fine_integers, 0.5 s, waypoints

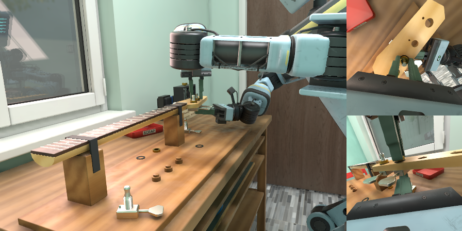R 535 80 98, 71 69 11, 70 -72 1, 0. L 538 83 156, 0 0 -100, -80 -60 0, 23. Base. Camera 8 975 286, 57 -80 -19, -82 -58 -5
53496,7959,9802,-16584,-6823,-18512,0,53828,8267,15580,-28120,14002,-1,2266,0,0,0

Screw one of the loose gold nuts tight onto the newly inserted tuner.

53435,8003,10050,-16462,-6780,-18598,0,53719,8295,15612,-29080,11858,-1,3766,-18,30,0
